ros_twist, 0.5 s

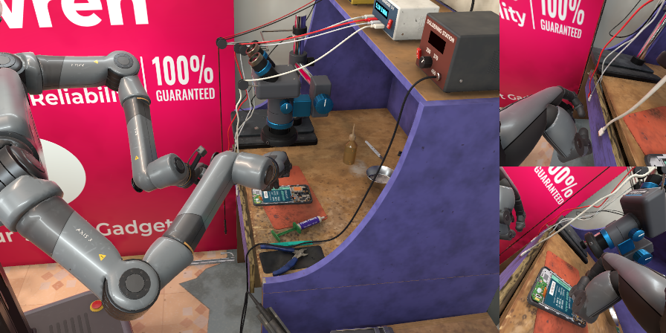R 664 -171 160, 44 7 -90, 52 79 31, 0, tips 34 43 85, 23 36 118, 6 44 75, -13 41 67. L 558 -26 81, 69 -25 -68, -14 -97 21, 10, tips 17 -28 107, 26 -65 109, 6 -44 75, -13 -40 67. Base. Camera 184 -990 887, 35 73 -58, 90 -43 0

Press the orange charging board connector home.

right_twist: {linear: {x: -0.004, y: -0.019, z: 0.003}, angular: {x: 0.51, y: 0.25, z: -0.10}}
right_gripper: {position: 0.000}
right_thumb: {thumb_x: -0.003, thumb_y: 0.004, thumb_z: -0.003}
right_index: {index_x: 0.000, index_y: 0.004, index_z: 0.002}
right_middle: {middle_x: 0.000, middle_y: 0.000, middle_z: 0.000}
right_ring: {ring_x: 0.000, ring_y: 0.000, ring_z: 0.000}
left_twist: {linear: {x: 0.000, y: 0.000, z: 0.000}, angular: {x: 0.00, y: 0.00, z: 0.00}}
left_gripper: {position: 0.010}
left_thumb: {thumb_x: 0.000, thumb_y: 0.000, thumb_z: 0.000}
left_index: {index_x: 0.000, index_y: 0.000, index_z: 0.000}
left_middle: {middle_x: 0.000, middle_y: 0.000, middle_z: 0.000}
left_ring: {ring_x: 0.000, ring_y: 0.000, ring_z: 0.000}
cmd_vel: {linear: {x: 0.000, y: 0.000}, angular: {z: 0.000}}
